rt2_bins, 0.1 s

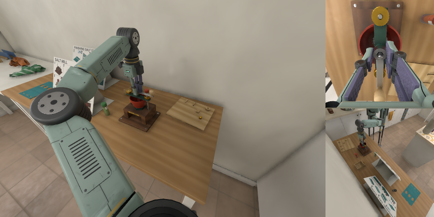R 796 139 191, 0 -1 -100, 90 -44 0, 22. Base. Camera 241 1 534, 76 1 -64, 1 -100 0

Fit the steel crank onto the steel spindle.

0 128 128 128 128 128 128 176 128 128 128
